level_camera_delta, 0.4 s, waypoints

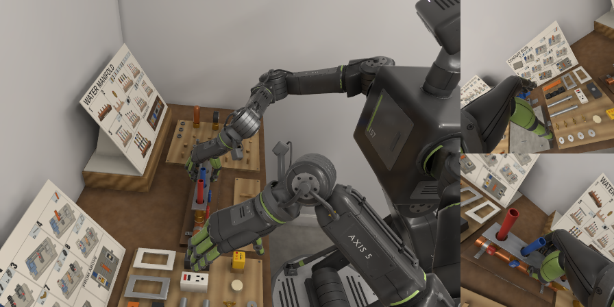R -25 704 728, 0 100 -1, -100 0 3, 35, tips 15 22 124, 21 72 125, 4 73 125, -12 72 122, -28 70 109. L 36 522 355, 0 100 0, 100 0 8, 96, tips 15 12 123, 21 -106 124, 4 -106 125, -13 -107 122, -28 -104 102. Base. Camera 1635, 5 64 77, 100 -8 0

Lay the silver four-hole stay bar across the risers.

R500502501500499500485t501504500i500497500m500498500r500499500l500500500 L500500500 B500500500
